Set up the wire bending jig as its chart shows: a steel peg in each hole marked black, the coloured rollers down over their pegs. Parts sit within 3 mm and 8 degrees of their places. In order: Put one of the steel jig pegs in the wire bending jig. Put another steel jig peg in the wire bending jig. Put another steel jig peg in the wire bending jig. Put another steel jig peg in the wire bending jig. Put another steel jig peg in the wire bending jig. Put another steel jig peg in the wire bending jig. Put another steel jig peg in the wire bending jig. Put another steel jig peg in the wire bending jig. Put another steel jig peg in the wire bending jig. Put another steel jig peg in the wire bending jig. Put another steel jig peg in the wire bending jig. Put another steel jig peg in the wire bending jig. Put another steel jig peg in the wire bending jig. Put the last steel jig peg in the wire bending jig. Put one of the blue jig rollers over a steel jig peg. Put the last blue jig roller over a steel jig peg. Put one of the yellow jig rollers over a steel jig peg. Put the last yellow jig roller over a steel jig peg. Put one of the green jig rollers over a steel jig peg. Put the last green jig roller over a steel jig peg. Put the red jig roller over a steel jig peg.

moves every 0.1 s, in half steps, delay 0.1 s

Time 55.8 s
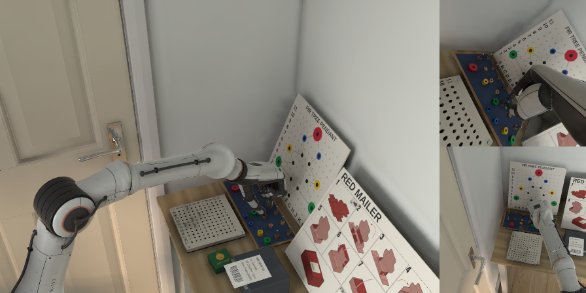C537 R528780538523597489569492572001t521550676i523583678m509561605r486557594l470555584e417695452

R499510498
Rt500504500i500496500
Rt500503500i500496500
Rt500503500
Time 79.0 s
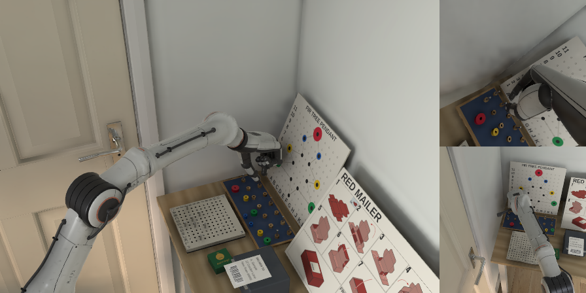C537 R526777571517598495570492571002t521550677i523584678m509562605r486557594l469555584e427708470

R499508498
R499518498
R499522498
R499520498t500503500i500496500
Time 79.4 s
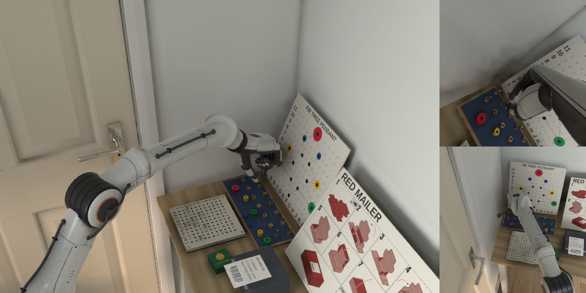C537 R526779571517598495570492571002t521550677i523584678m509562605r486557594l469555584e427708470

R498512500t500505500i500494500
R498508500t500505500i500494500
Rt500505500i501493500
Rt500504500
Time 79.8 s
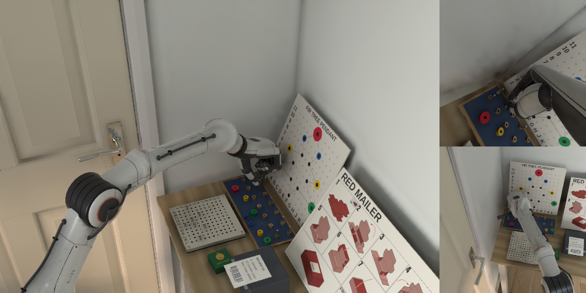C537 R526782571517598495570492571000t521554677i523578679m509562605r486557594l469555584e427708470

Rt500502499i501495498r500500499
Rt501506498i501493497m500500496r500500496l501501497
Rt501507497i501495497l501501496
Rm500500495r500500496
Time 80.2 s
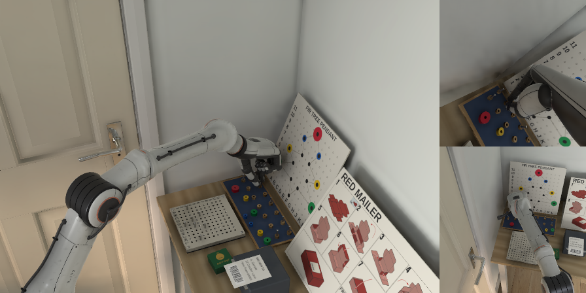C537 R526782571517598495570492571000t521552677i523573678m509562603r486557591l470556583e427708470

Rt501505498i501498499l501500498
Rt500500501i500497500m500500501r500500501l500500501
Rt500497501i501494499m500500503r500500502l500500502
Rt500496501i500498500
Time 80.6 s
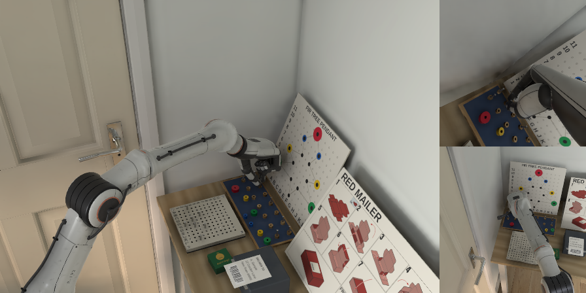C537 R526782571517598495570492571000t521552677i523576679m509562601r486557590l470556582e427708470

Rt500497500i500501500
Rt500497500
Rt500495499i499506500r500500501
Ri499509500m500500502r500500502l500500501
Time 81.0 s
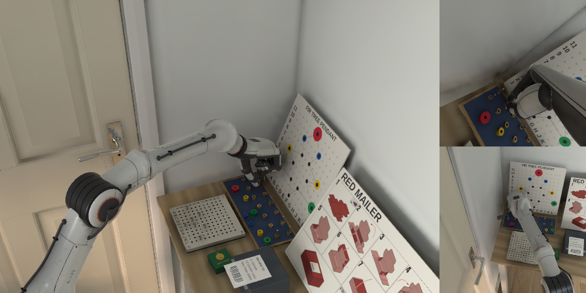C537 R526782571517598495570492571000t521549677i523576679m509562603r486557591l469556582e427708470

Rt500499500l500499502
Rt500503500i499503500m500500502r500500502
Rt500504500i500494500m500500501l501500501
Rt501507500m500500501
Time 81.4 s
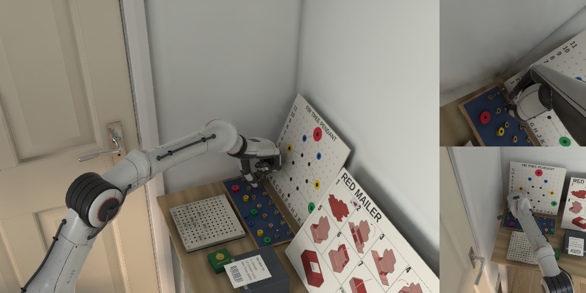C537 R526782571517598495570492571003t521549677i522583679m509562605r486557593l469555584e427708470

Rt500506500i501492499
Rt500505500i501494499
Rt500505500
Rt501504499i501496499m500500499r500500499
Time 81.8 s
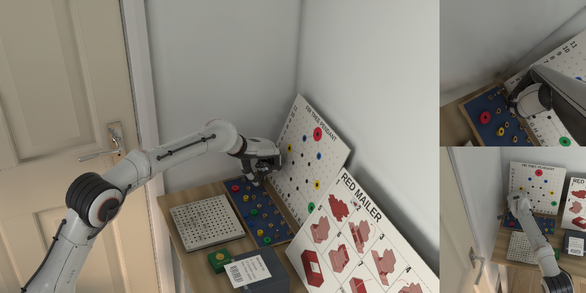C537 R526782571517598495570492571000t521553677i523576679m509562605r486557594l470556584e427708470

Rt501507497i501493497m500500496r500500496l500500497
Rm500499495l501500496
Rt500508498i501491498m500500495r500500496l501501496
Rm500500495r500500496l501501496
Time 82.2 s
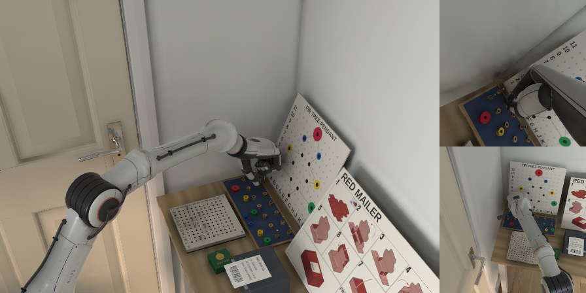C537 R526782571517598495570492571000t521554676i523576678m509561601r486557590l470556581e427708470

R499492498m500500496r500500496
R499484498t501508498m500500496r500501496l500501497
R499476498m500500496r500501496l500501497
R497474497
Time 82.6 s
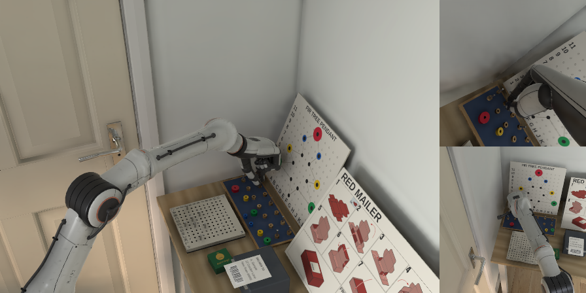C537 R526780571517598495570491571000t521553677i523574679m509562596r486557585l470557577e427707470

R486474490500504500500t502509497i501493498m500501497r499501497l500501498
R469474482500508500500
R446482468500512500500
R430494458500514500500m500501499r500502499
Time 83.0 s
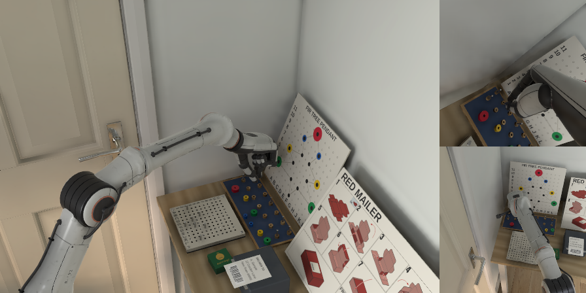C537 R519775567517598494573491567000t521553677i523574679m509563592r486558582l469559575e421702466

R420498456500516500500
R417498453498518501500
R415500453498520501500
R415500451498518501500
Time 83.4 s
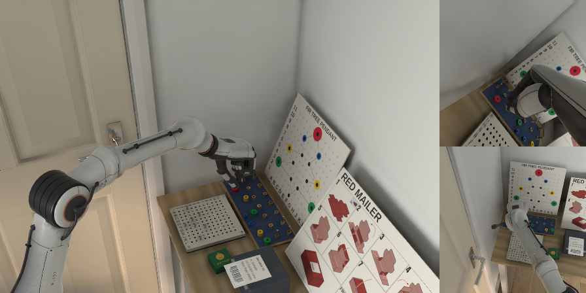C537 R501775557517598493582490557000t521553677i523574679m509564592r486560582l469559574e408694455

R415498451498518501500
R419500453497518503500
R429508460497516503500
R448514469495512503500
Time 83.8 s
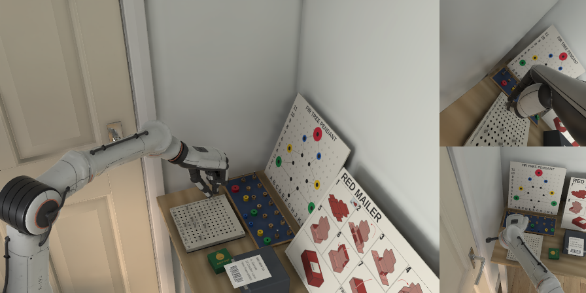C537 R484776547516598492588490546000t521553677i523574679m509564592r486560582l469559574e399689445

R469518482496506501500
R487520493
R497512497
R500502498499502504500
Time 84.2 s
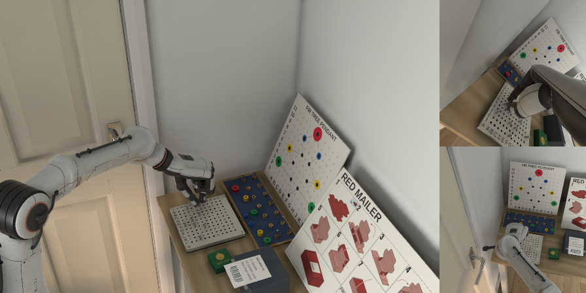C537 R480779545516598490590490543000t521553677i523574679m509564592r486560582l469559574e397689444

R500498498
hold
hold
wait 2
R500500498501500502500
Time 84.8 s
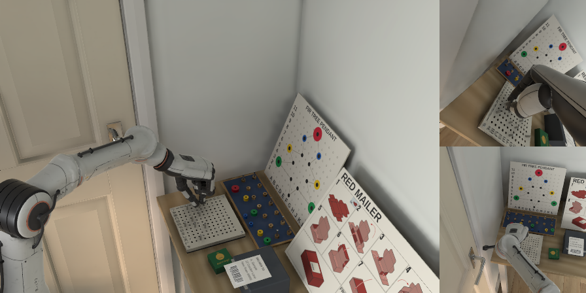C537 R480779545514598489590492543000t521553677i523574679m509564592r486560582l469559574e398689445

R505500497504500507500
R507500496504500509500
R505500497
R503502497
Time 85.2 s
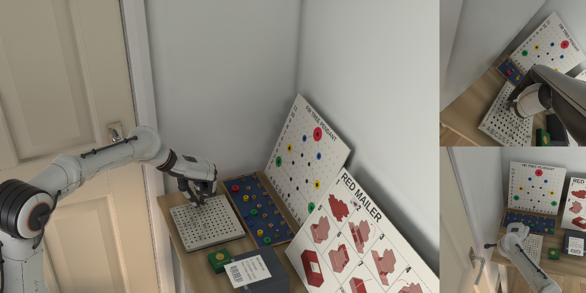C537 R481780544509599491590495543000t521553677i523574679m509564592r486560582l469559574e398689445

R503504497
R503504497
R500504498
R500504498
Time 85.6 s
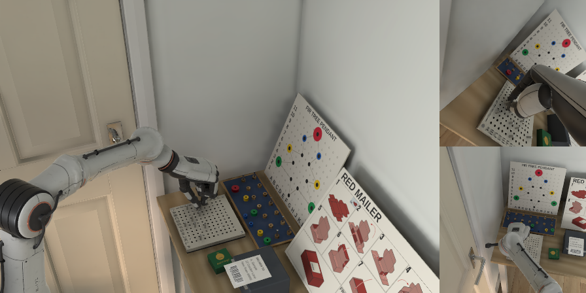C537 R481781544509599491590495543000t521553677i523574679m509564592r486560582l469559574e399689445

R499506498
R499504498
R500502500
R500502500
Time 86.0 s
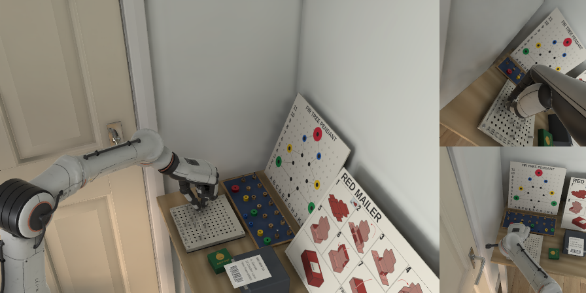C537 R481782544509599491590495543000t521553677i523574679m509564592r486560582l469559574e399689445

hold
R499498498
hold
hold
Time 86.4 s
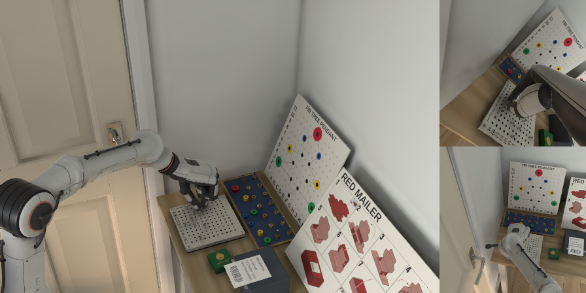C537 R481783544509599491590495543000t521553677i523574679m509564592r486560582l469559574e399689445

hold
R500500498t502507498i501496498
Rt500502500i500499500
Rt500499500i500501500
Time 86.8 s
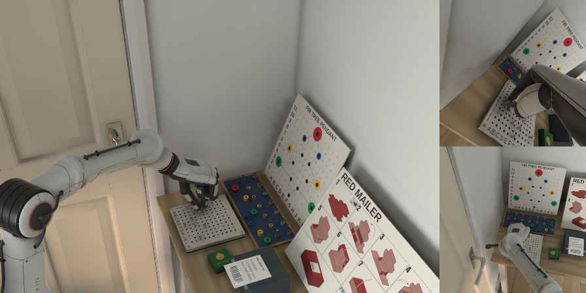C537 R481783544509599491590495543000t522552677i524573678m509564592r486560582l469559574e399689445

Rt500499500
R499492498t500499500i500503501
R499482498t500499500i499505501
R499472498t500496499i498510500m500499502r500499502l500499502
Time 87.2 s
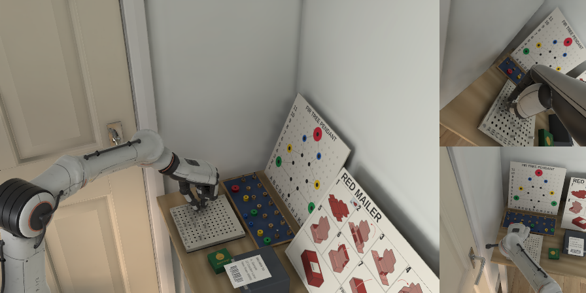C537 R481782544509599491590495543000t521550678i524575679m509564592r486560582l469559574e399689445

R502470499500498500500t500500499i498509501m500499505
R520472495500496500500t500496499i499509499m500500503r500500504l500499502
R540476489499494498500t500499500i499504499m500500503r500500505l500500502
R566484481497490497500t501500500i500501499m500500503r500500505l500500502
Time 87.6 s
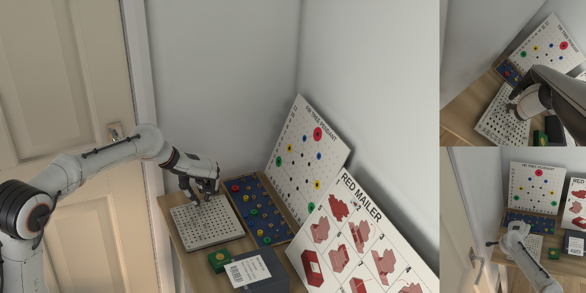C537 R486775543510599491589495545005t521547677i522584678m509563596r486559586l469557577e399689444

R586496478497486495500t500502500r500500504l500500502
R599500475497482495500m500500503r500500503l500500502
R603498474498482493500m500500503r500500503l501500502
R604498472498482493500t500501500m500500503l501500502
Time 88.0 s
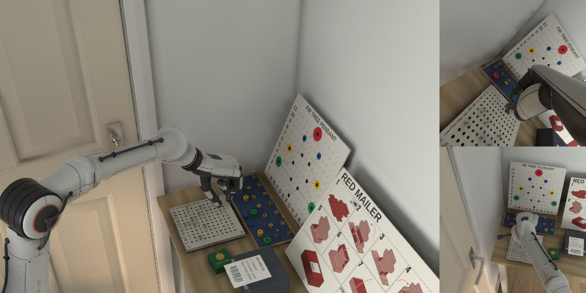C537 R506775539514598489583494556003t521549677i522584678m509563600r486559591l469557580e406691447

R606498472498482493500m500500503r500499502l501500502
R606498472498482491500m500500503l500500502
R601498473498484491500m500500503r500499501l500499502
R588498476498486493500r500499501
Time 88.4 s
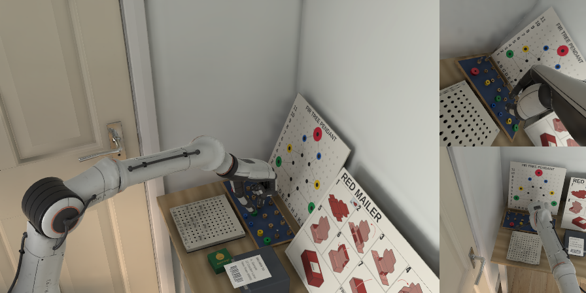C537 R529775533520597488574493567003t521549677i522584678m509563604r486558593l469557582e417695450

R568500482499488494500m500499502r500499501l501499501
R542506488l501499501
R522510493501496496500l501499501
R507506498l500499501
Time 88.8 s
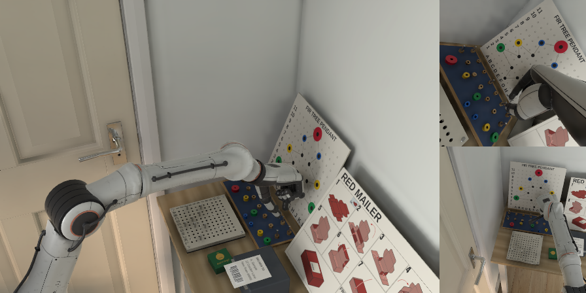C537 R540776531522597489570492571002t521549677i522584678m509562606r486557594l470556584e423698452

Rl500500501
hold
hold
hold
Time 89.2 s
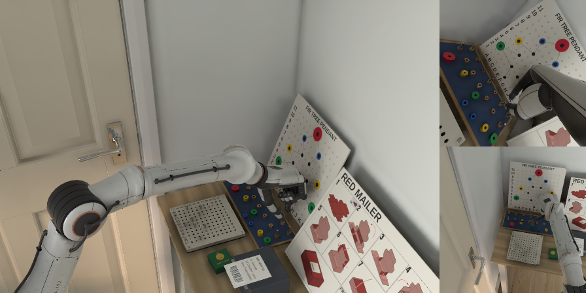C537 R540776530523597489569492572002t521549677i522584678m509562606r486557594l470556585e423698452

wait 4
R498506500
R496516499
R496522499
R498520500t500503500i500497500
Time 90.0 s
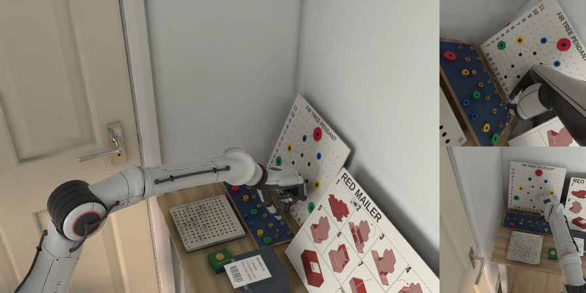C537 R540780531523597489569492572002t521549677i522584678m509562606r486557594l470556585e423698452

R500514500t500505500i501495500
R500508500i501495500
Rt500505500i501494500
Rt500504500i500495500
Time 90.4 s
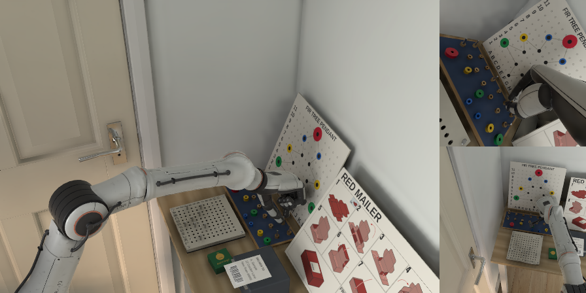C537 R540782531523597489569492572000t521554677i523579679m509562606r486557594l470556585e424698452

Rt500500499i500497500
Rt500503498i500496498m500500498r500500499l501500499
Rt501506498i501493497m500499495r500500496l501501496
Rt501507498i501495497
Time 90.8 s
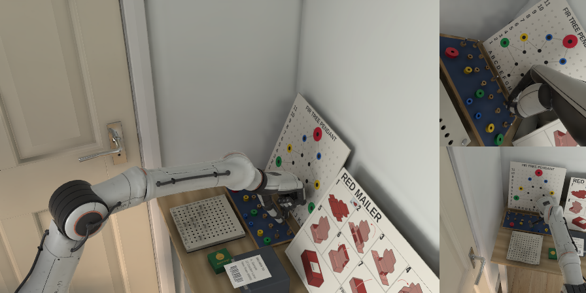C537 R540782531523597489569492572000t521554676i523577678m509562603r486557592l470556583e424698452

Rt501507498i501495498m500500495r500500496l501501496
R499492498m500500495r500500496l500501497
R499484498r500500496l500501497
R498476500t500505499i501493498m500500496r500501496l500501497
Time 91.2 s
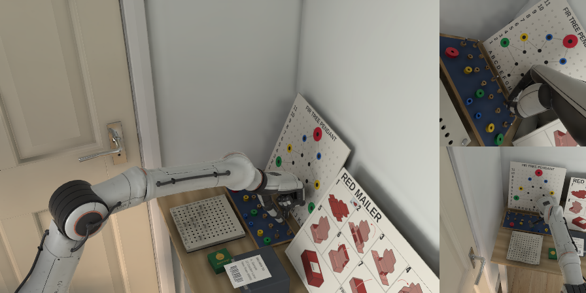C537 R540781531523597489569492572000t522556676i523577678m509561598r486557588l470557579e424698452

R496472499m500500496r500501496l500501497
R483472496500498500500
R463476491500494500500t501506498i501494498m500501497r499501497l500501498
R439484487500488500500
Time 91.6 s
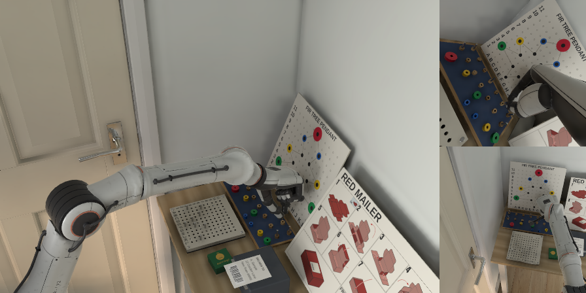C537 R536775530524597490567491573000t521555676i523577678m509562593r486558583l469559575e420696450

R420492483500484500500m500502498r499502498
R408498480500482500500
R405500477500482502500
R405500477499482504500
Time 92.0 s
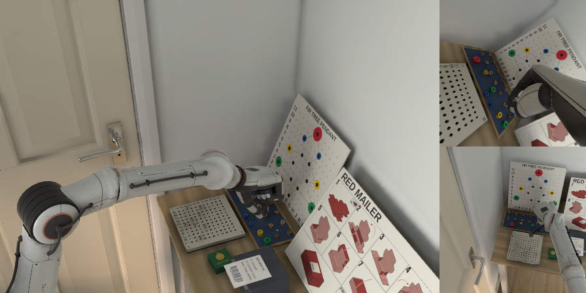C537 R518775526526596493557490582000t521555676i523577678m509564591r486560581l469559574e406690440

R402500478499482504500
R404498479500482502500
R406500479499482504500
R422506481499484504500
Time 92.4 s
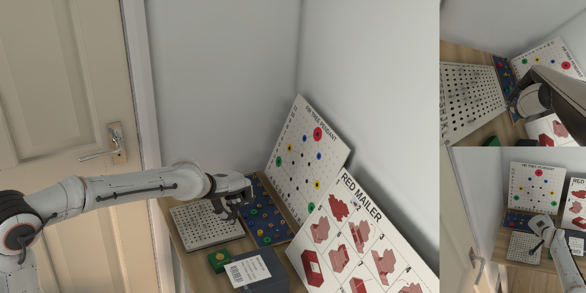C537 R497775522527596497545490589000t521555676i523577678m509564591r486560581l469559574e391687430

R442514486499488504500
R465520492
R486520497499498504500
R498512500
